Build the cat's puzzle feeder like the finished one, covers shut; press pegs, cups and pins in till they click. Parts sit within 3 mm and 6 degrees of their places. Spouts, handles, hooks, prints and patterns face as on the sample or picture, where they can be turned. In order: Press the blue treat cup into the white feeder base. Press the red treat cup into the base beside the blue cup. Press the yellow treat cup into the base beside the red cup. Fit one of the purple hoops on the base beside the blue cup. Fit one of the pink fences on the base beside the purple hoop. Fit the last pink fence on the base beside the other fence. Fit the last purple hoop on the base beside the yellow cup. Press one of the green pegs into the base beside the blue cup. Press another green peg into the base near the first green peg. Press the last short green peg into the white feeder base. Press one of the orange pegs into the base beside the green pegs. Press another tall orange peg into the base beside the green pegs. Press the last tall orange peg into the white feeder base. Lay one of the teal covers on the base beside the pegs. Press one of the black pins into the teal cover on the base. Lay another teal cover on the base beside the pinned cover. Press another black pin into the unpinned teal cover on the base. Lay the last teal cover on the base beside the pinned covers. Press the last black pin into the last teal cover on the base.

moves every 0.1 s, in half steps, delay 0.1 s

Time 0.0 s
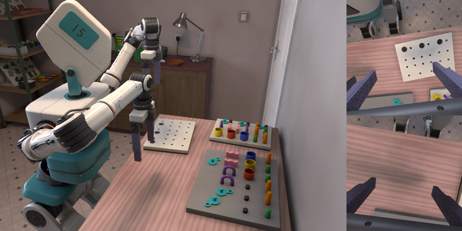C527 R475647472500600500526500597128e439591406 L479614542500600500526500597128e454572608

hold
R500496500 L500496500
R500484500e500484500 L500484500e500484500
R500468500e500466500 L500468500e500466500
R500456500e500456500 L500456500e500458500
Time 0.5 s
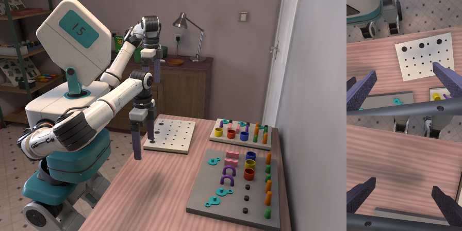C527 R475643471500600500526500596128e439587406 L479610542500600500526500597128e454569607

R500448500e499456502 L500448500e499456497
R500452500e499458502 L500452500e499458497
R500460500e500460500 L500460500e500460500
R500462500e500460500 L500462500e500460500
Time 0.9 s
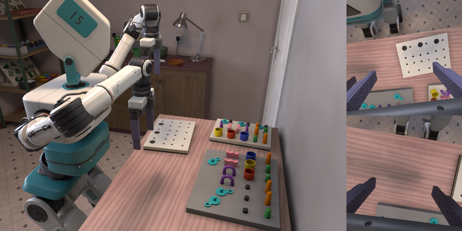C527 R475633471500600500526500597128e439577407 L479599542500600500526500597128e454559607

R500462500e500460500 L500462500e500460500
R500462500e500460500 L500462500e500460500
R500462500e500460500 L500462500e502460501
R500468500e501462498 L500468500e501462503
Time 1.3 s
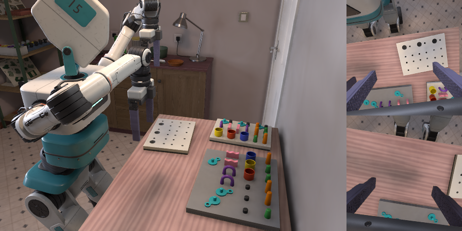C527 R475624472500600500526500597128e439568407 L479591542500600500526500597128e454550607

R500482500e501474498 L500482500e500472504
hold
hold
hold
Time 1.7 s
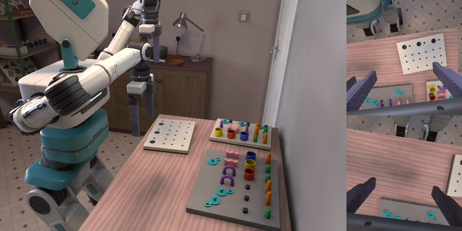C527 R475622471500600500526500597128e439565406 L479589542500600500526500597128e454547608

hold
hold
B500500506
B500500515
B500500526
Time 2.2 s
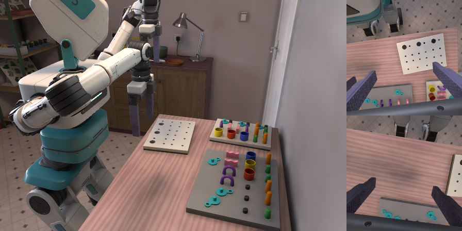C527 R475622472500600500526500597128e440565407 L479588542500600500525500597128e453547608

B500500536
L499500502 B500500546
R501498503 B500500555
B500500562
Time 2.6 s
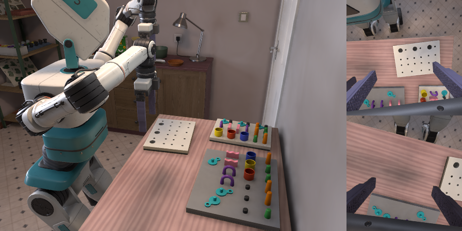C527 R480622483500600500513500599128e455565415 L474588553500600500513500599128e438547616

R499500502 B500500568
B500500572
L499498502 B500500575
B500500577
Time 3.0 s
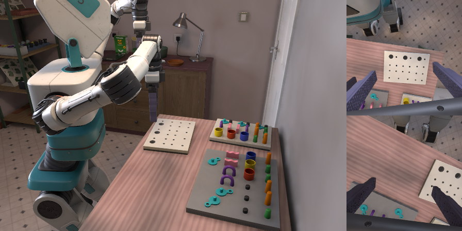C527 R483622500500600500495500600128e470565427 L465588568500600500494500600128e420547623

B500500578
B500500576
B500500573
B500500569
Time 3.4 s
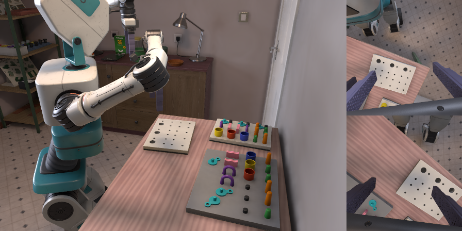C527 R483622525500600500468500595128e491565454 L447588586500600500468500595128e386547627

B500500563
B500500556
L501500498 B500500548
B500500539
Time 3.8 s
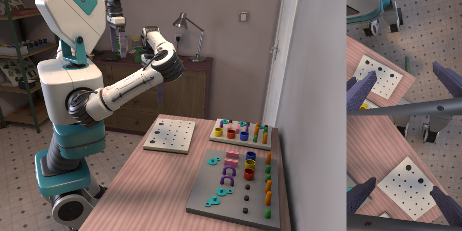C527 R479622541500600500453500588128e498565469 L434588594500600500453500588128e370547625

B500500529
R501500498 B500500518
L503500499 B500500507
hold
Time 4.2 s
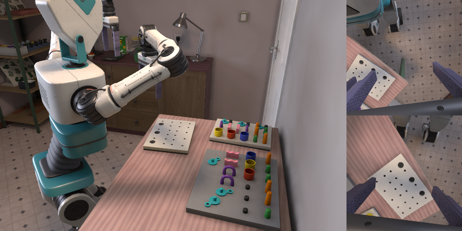C527 R476622549500600500445500583128e502565479 L426588598500600500444500583128e360547622

hold
hold
R500500500
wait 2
R516504493499514502460
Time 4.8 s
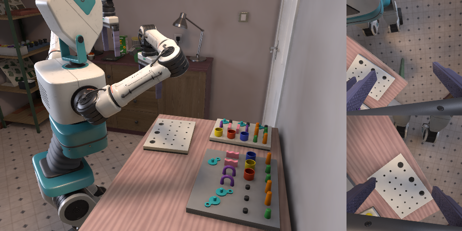C527 R476622549500600500445500583128e502565479 L426588598500600500444500583128e360547622

R534508486498530504460
R557516476499548508460
R573520469498564510500
R582522464498570510460
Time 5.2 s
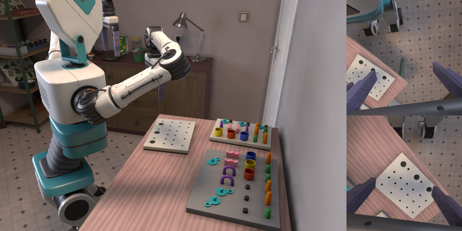C527 R483624546497600500464499593120e504567474 L426588598500600500444500583128e360547622

R584520465499572508460e508516445
R585520468501572509466e504516448
R583520467501572509500e503520450
R583522467503572508500e502522449
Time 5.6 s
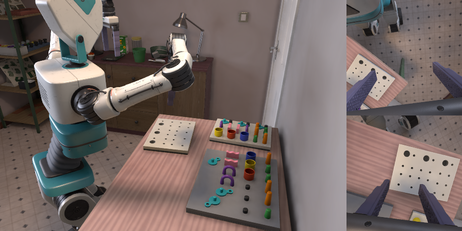C527 R504629537488599504525499597054e506573459 L426588598500600500444500583128e360547622

R585522468506570507500e499520450
R585522468506570507500
R585522468506572507500
R585522468508572507500
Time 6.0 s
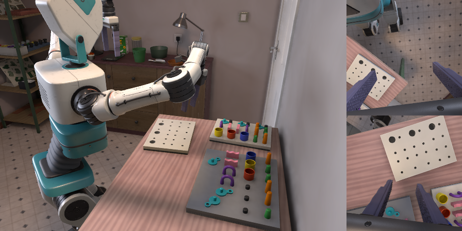C527 R523634530487598515572499569054e506578449 L426588598500600500444500583128e360547622

R585520468509572504500
R585522468510572502500
R587522467511572500500
R587520467511572500500e492512471
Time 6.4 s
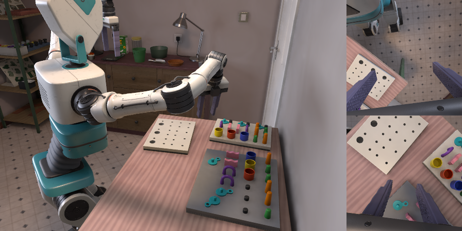C527 R539638523493596526596500527054e505582442 L426588598500600500444500583128e360547622

R587520467509572499500e492506477
R587520467510572497500e494506482
R587520467510572496500
R587520467509572493500
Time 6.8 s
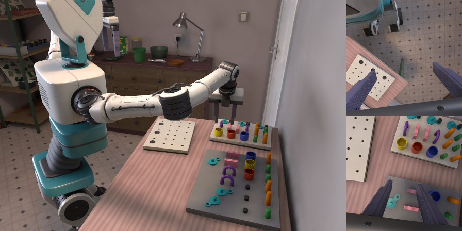C527 R561643515512594533594500465054e503585436 L426588598500600500444500583128e360547622

R588522465507572492500
R586522464507570492500
R581520466507568492500
R563516472505554493500
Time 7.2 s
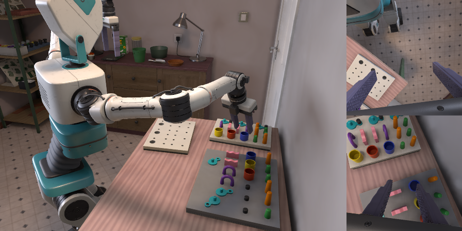C527 R580648507533591526562500421054e504586438 L426588598500600500444500583128e360547622

R544508483504536495500
R521504491502520496500
hold
R500500500
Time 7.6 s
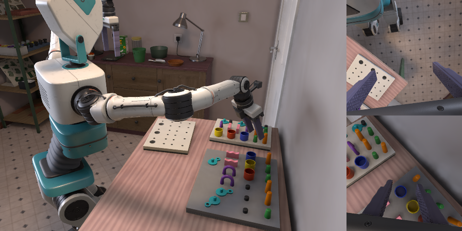C527 R588650504541589519541500409054e505586440 L426588598500600500444500583128e360547622

hold
R500502500
R499516502e501498503
R497534501
R495556502
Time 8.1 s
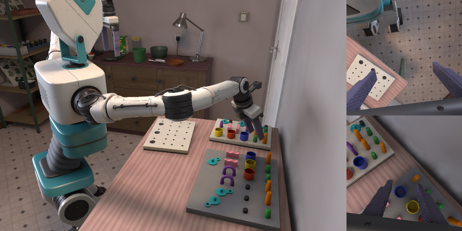C527 R588652504542589519541500409054e505587440 L426588598500600500444500583128e360547622

R493576501
R495584502
R497582501
R497566501
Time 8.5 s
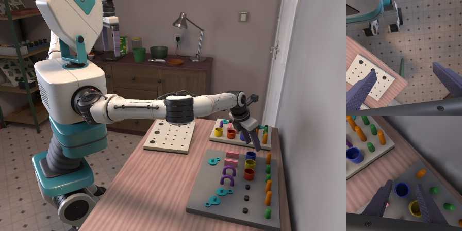C527 R587669504542589519541500409054e507593441 L426588598500600500444500583128e360547622

R500546500
R500532500
R500524500
R500512500
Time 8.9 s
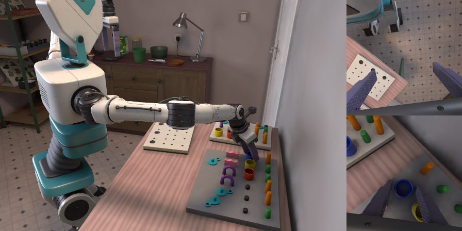C527 R587678504542589519541500409054e507595442 L426588598500600500444500583128e360547622

hold
hold
R500500500500500500460
R500500500500500500460
R500500500500500500460
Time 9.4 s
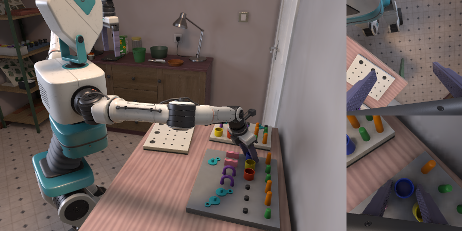C527 R587680504542589519541500409054e507596442 L426588598500600500444500583128e360547622

hold
R500500500499500502460
hold
R499500502500500500500
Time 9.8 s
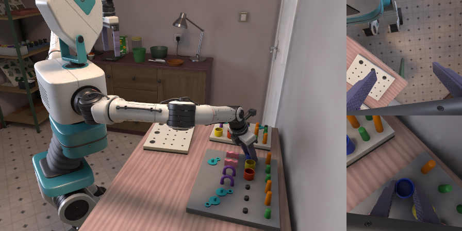C527 R587680504541589519541500409039e508596442 L426588598500600500444500583128e360547622

hold
hold
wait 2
R500482500e498486499
R500458500
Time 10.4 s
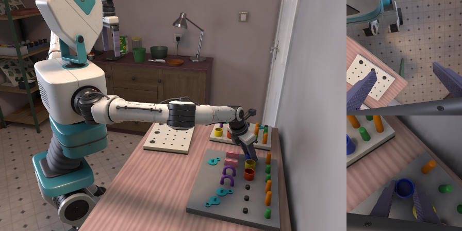C527 R587680504541589519541500409039e508596442 L426588598500600500444500583128e360547622

R499430502
R494414504
R474420522500498500500
R451440545500496500500
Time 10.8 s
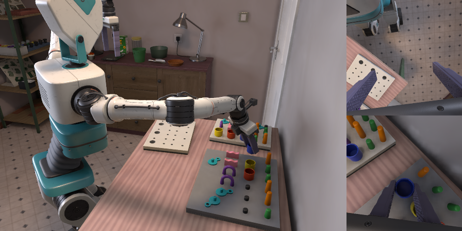C527 R586666505541589519541500409039e506591440 L426588598500600500444500583128e360547622

R436468560500496500500
R427490567499494502500e500476515
R424500570499494502500
R424500570502494501500
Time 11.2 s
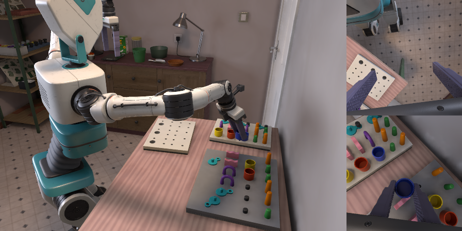C527 R573658517541589520545499411039e505585441 L426588598500600500444500583128e360547622

R424502570502494501500
R422502569500494500500
R421500571499494502500
R424500570499494502500e506480548
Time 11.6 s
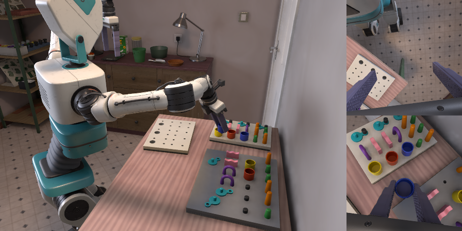C527 R554658534540589522549499413039e507582450 L426588598500600500444500583128e360547622

R424500570500494500500e504478554
R424500570502494501500e503482555
R424500570502494501500e503486562
R424502570500494500500e501488567
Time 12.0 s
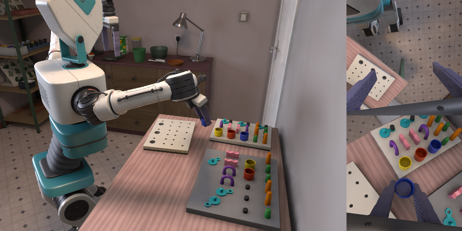C527 R539658548539589523552500415039e508578460 L426588598500600500444500583128e360547622

R424510568499492502500e496490572
R428522564e497502570
R451548545502496501500e501518556
R476570522
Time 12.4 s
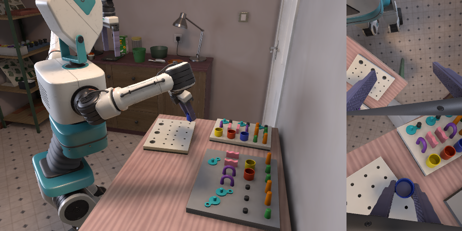C527 R522660563537589525556500417039e508577475 L426588598500600500444500583128e360547622

R493564508
R499544502500500500500
R501522498
hold
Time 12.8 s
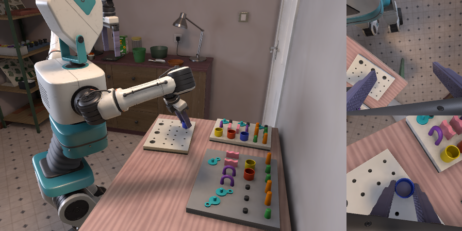C527 R519674566537589525557500418039e509583482 L426588598500600500444500583128e360547622

hold
hold
hold
R503504499
R504510500
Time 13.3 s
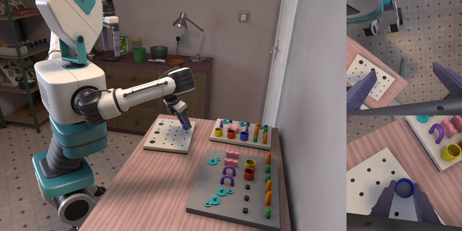C527 R519674566537589525557500418039e509583482 L426588598500600500444500583128e360547622

R504516500
R503516499
R500516500
R500516500
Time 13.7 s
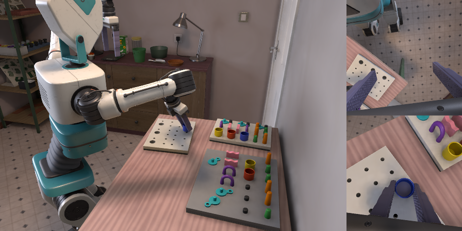C527 R520678566537589525557500418039e509585482 L426588598500600500444500583128e360547622

hold
hold
hold
R500516496499500502500
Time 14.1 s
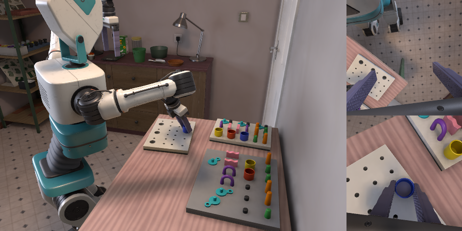C527 R520679566537589526557500418039e509586482 L426588598500600500444500583128e360547622

R499532493497500503500
R497542490493500506500
R496554488493502508500e501518513
R495558485493502508500
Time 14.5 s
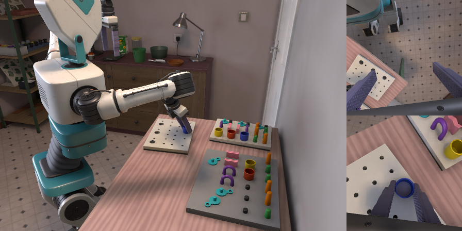C527 R520680566537589525557500417039e509587483 L425588597500600500444500583128e360547622

R497556486
hold
hold
R499526493496500505500
R501502498499500502500
